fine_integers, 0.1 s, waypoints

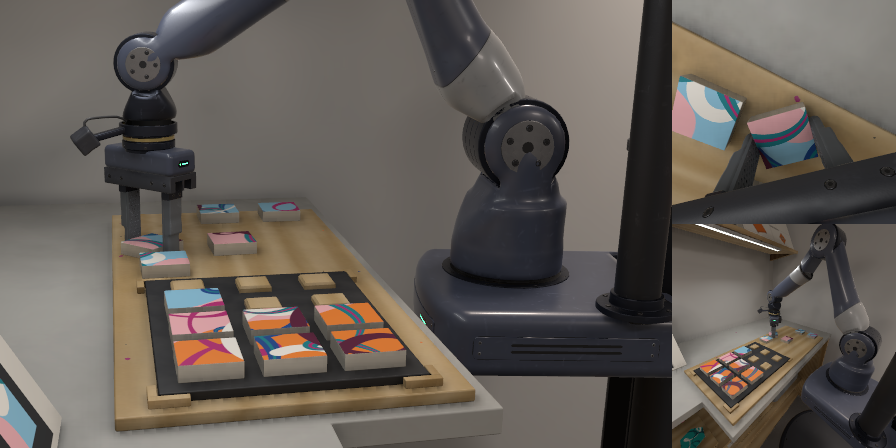R 515 31 27, 0 1 -100, 82 -57 -1, 54. Camera 323 1143 338, -3 -97 -25, -100 3 2
51530,3068,2673,-27766,-14532,8,5435

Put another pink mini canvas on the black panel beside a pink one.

51371,3463,5652,-27784,-14614,-49,4535
